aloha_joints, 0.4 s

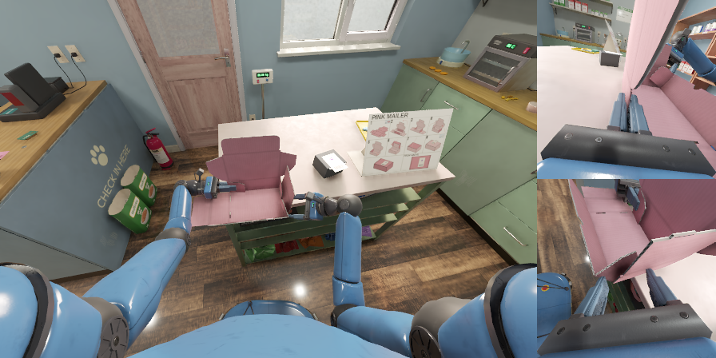R joints 7 0 120 48 -95 97, 488 -100 929, 36 70 -62, 91 -13 38, 66. L joints 18 34 44 84 -102 77, 608 162 908, 8 -100 -5, -100 -9 1, 8. Torso joints 636. Base. Head 0 50. Camera 106 0 1558, 64 0 -76, 0 -100 0
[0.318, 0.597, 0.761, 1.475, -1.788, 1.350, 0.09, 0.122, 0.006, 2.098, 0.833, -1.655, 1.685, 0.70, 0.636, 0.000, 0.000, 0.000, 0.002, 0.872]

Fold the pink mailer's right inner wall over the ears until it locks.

[0.318, 0.585, 0.785, 1.476, -1.781, 1.357, 0.06, -0.100, 0.110, 2.133, 0.458, -1.707, 1.845, 0.70, 0.636, 0.000, 0.000, 0.000, 0.003, 0.872]
